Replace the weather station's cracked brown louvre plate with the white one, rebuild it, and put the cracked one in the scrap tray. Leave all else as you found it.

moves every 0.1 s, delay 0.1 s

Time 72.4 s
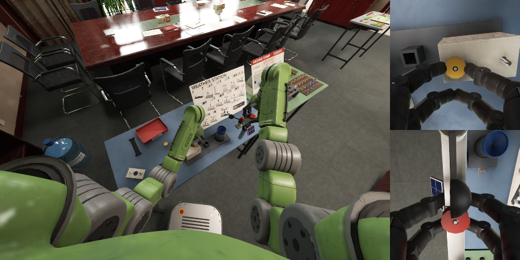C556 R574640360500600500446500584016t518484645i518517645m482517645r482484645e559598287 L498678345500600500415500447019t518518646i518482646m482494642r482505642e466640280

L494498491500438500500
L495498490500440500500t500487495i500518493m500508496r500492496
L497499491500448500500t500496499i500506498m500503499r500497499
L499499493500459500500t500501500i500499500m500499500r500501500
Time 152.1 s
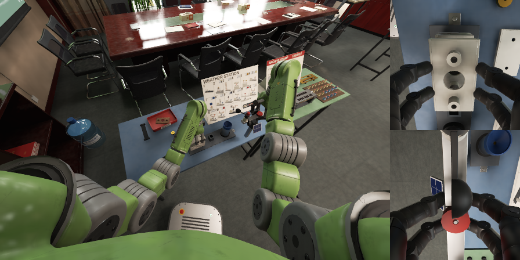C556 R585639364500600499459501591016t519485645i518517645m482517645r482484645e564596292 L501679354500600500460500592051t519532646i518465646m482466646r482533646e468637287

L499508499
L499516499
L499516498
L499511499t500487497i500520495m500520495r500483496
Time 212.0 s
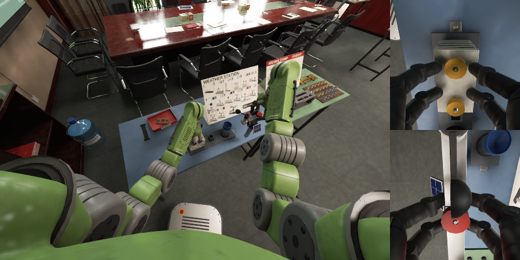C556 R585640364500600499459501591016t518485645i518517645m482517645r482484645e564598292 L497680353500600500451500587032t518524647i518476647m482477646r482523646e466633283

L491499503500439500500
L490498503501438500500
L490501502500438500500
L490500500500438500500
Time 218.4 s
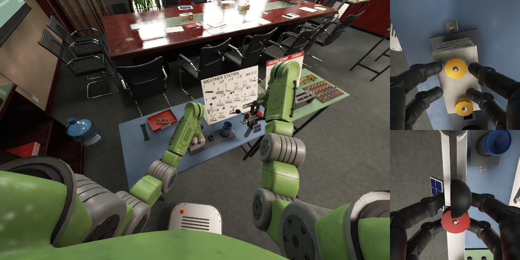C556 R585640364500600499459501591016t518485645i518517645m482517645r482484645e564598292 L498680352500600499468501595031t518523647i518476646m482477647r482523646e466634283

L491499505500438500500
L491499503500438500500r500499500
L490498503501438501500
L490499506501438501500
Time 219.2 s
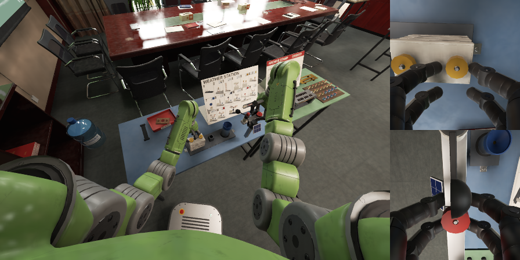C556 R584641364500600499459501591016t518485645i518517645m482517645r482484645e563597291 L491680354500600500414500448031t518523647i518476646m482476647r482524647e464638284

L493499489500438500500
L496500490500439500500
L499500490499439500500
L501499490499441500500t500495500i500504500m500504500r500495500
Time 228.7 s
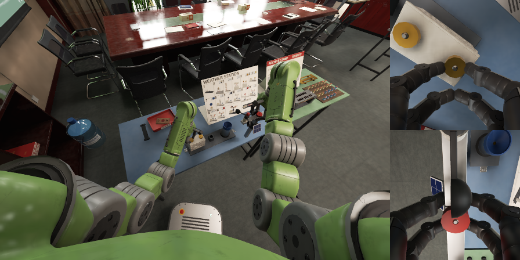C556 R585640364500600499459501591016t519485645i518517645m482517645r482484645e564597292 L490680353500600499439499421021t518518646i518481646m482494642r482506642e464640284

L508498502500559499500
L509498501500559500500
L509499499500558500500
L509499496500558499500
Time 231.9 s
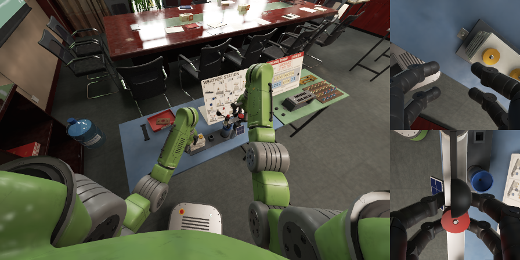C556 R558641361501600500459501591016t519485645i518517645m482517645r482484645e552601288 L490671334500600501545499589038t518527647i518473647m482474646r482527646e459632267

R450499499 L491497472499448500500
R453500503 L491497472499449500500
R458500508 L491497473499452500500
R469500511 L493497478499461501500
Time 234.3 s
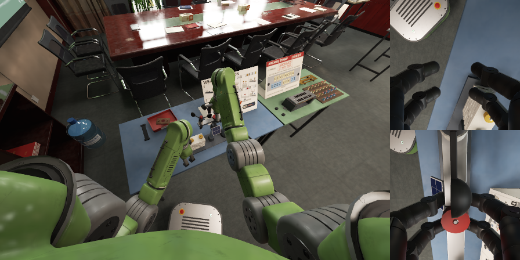C556 R528648366500600500458500591016t519485645i518517645m482517645r482484645e540607293 L484668316500600500435500576038t518527647i518473647m482473646r482527646e452633252

R500512499t499538475i500447454
R500510499
R500505499501501500500
hold
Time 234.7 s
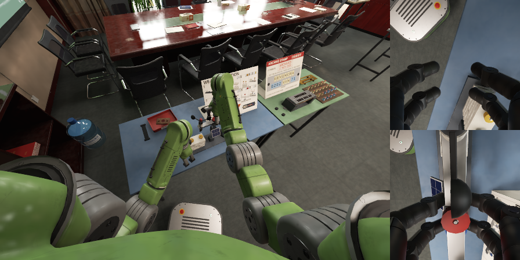C556 R527654366500600500458500591016t518485645i518517645m482517645r482484645e540611293 L484668316500600500435500576038t518527647i518473647m482473646r482527646e452633252

hold
R500499499500500500500t500530483i500455469m500456472r500543470
Rt500511496i500482493m500483494r500517493
Rt500499500i500500501m500500501r500500501
Rt500499500i500501500m500501500r500499500
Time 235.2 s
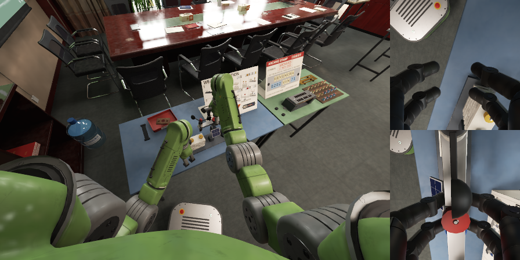C556 R527654367500600500459500591017t518484645i518517645m482517645r482484645e540612293 L484668316500600500435500576038t518527647i518473647m482473646r482527646e452633252

R500500498t500499499i500501499m500501499r500499499
Rt500499499i500501499m500501499r500499499
Rt500495500i500505500m500505500r500495500
Rt500487500i500512500m500512500r500487500
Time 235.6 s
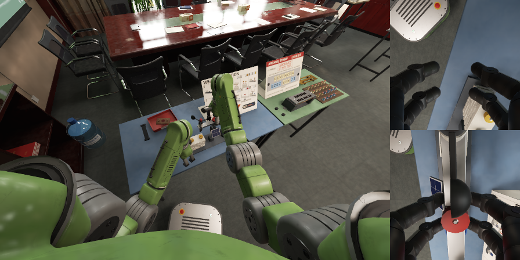C556 R527654367500600500459500591023t518481645i518520646m482520646r482481646e540612293 L484668317500600500435500576038t518527647i518473647m482473646r482527646e452633252

Rt500489501i500510501m500510501r500488501
Rr500493501
R500497499
R500483499
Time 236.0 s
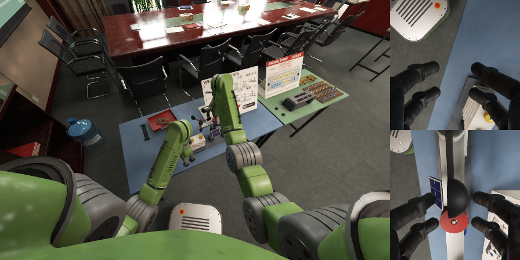C556 R527654366500600500459500591045t518469646i518530646m482530647r482470646e540612293 L484668316500600500435500576038t518527647i518473647m482473646r482527646e452633252

R500467499
R500454499
R500449497
R500454497
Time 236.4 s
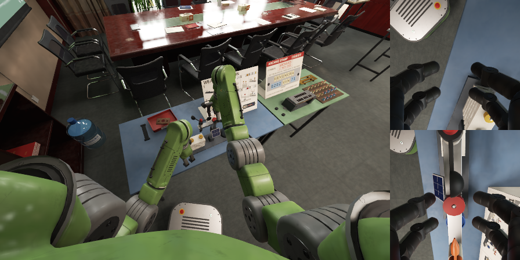C556 R527642366500600500459500591045t518469646i518530647m482530647r482469647e539604294 L484668316500600500435500576038t518527647i518473647m482473646r482527646e452633252

R500467497
R500482498
Re500484499 Le500501501
hold
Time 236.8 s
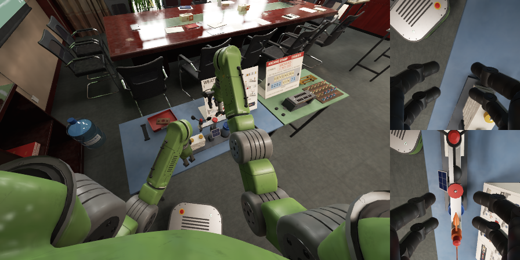C556 R527628366500600500459500591045t518469646i518530647m482530647r482469647e539593294 L484668317500600500435500576038t518527647i518473647m482473646r482527646e452633252

hold
hold
R500499499
hold
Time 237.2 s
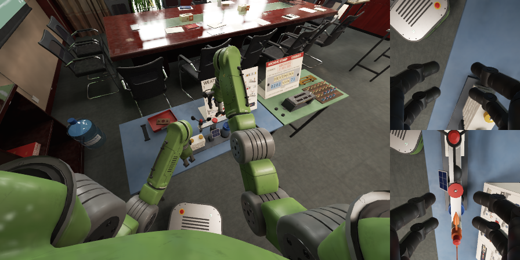C556 R527629366500600500459500591045t518469646i518530647m482530647r482469647e539591294 L484669316500600500435500576038t518527647i518473647m482473646r482527646e452634252

hold
hold
hold
hold
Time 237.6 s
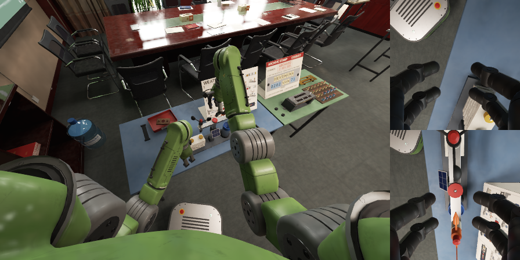C556 R527629366500600500459500591045t518469646i518530647m482530647r482469647e539591294 L484669316500600500435500576038t518527647i518473647m482473646r482527646e452634252

hold
hold
hold
hold
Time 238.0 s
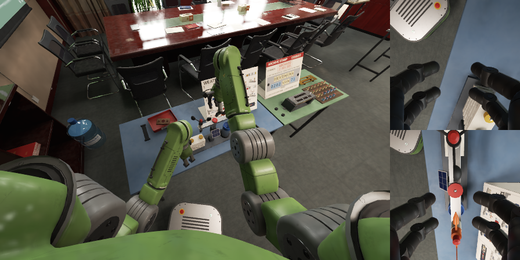C556 R527629366500600500459500591045t518469646i518530647m482530647r482469647e539591294 L484669316500600500435500576038t518527647i518473647m482473646r482527646e452634252

done
